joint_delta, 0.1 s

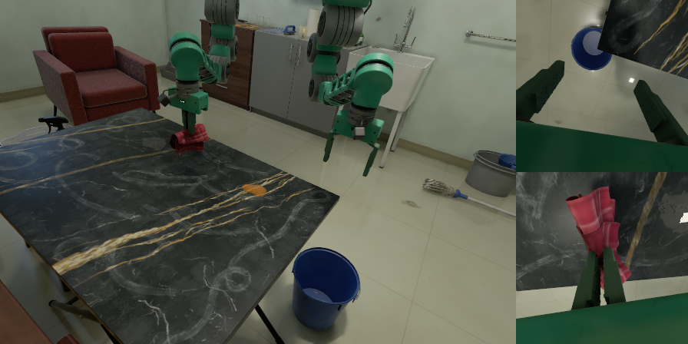R joints -26 -19 76 58 114 155 136, 412 -32 832, 0 0 -100, 7 -100 0, 7. L joints 35 -55 88 85 107 163 72, 278 428 849, 0 0 -100, 0 -100 0, 104. Torso joints 174. Base. Camera 1000 546 1244, -73 -40 -55, -53 84 9

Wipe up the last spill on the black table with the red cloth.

R499500499501501500501497 L501500502498500500498500 B505512552
